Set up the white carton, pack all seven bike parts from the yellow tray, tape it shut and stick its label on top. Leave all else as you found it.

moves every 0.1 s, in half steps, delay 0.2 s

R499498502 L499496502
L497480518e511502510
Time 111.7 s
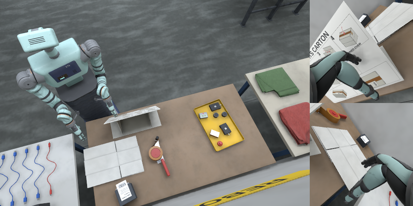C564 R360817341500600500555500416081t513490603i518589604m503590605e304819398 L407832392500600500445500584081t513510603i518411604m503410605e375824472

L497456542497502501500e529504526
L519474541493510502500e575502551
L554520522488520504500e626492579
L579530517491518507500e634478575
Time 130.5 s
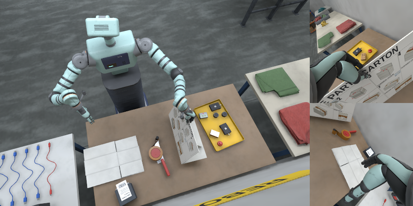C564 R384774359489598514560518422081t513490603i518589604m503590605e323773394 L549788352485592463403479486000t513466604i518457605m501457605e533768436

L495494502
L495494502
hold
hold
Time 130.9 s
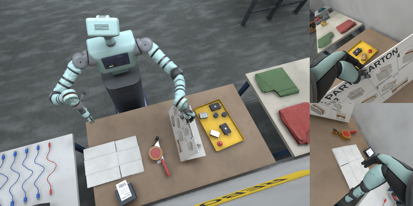C564 R385774359489598514560518422081t513490603i518589604m503590605e323773394 L549787352486592463403479486000t512466604i518457605m501457605e533768436

L496524499503496499500
L496552494504492500500
L496550494504492500500
L501534498502494501500
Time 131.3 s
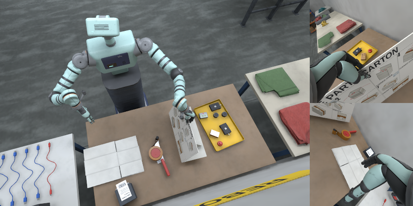C564 R385773359489598514560518422081t513490603i518589604m503590605e323773394 L549792351487592464404480483000t512466604i518457605m501457605e531770435

L516524504500498506500
L530518511497500514500
L539516515494500517500
L543518516493500519500
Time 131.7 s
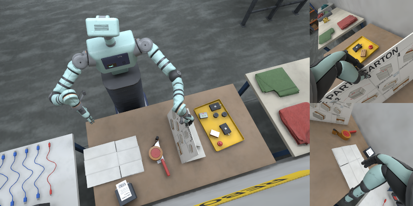C564 R384774359489598514560518422081t513490603i518589604m503590605e323773394 L551800351484592465405476480000t512466604i518457605m501457605e531771435

L544520514495500519500
L540520513496500518500
L532514512495500513500
L524508509497500509500t502470483i498523486m503510494
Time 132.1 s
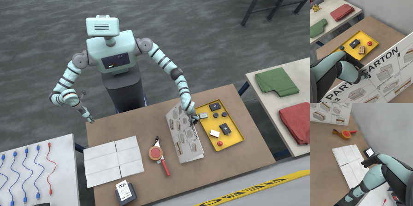C564 R385773359489598514560518422081t513490603i518589604m503590605e323773394 L560805353471588461409462481000t513466604i518457605m501457605e533771438

L514506507498500506500
hold
hold
hold
